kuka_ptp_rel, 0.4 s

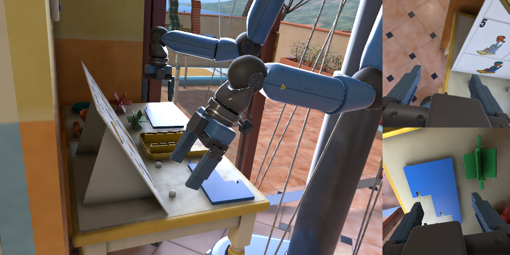R joints 34 8 87 6 -98 -119, 422 -414 95, 2 12 -99, 100 -7 1, 89. L joints -4 -1 102 1 -73 4, 533 182 142, 46 -4 -89, -1 -100 5, 89. Torso joints 815. Base. Camera 757 700 471, -37 -84 -39, -93 36 9

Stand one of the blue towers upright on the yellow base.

R: PTP_REL {A1 9.17, A2 8.91, A3 -20.39, A4 10.23, A5 0.39, A6 -9.68}
L: PTP_REL {A1 -0.78, A2 -12.05, A3 -5.31, A4 -0.27, A5 31.79, A6 0.58}
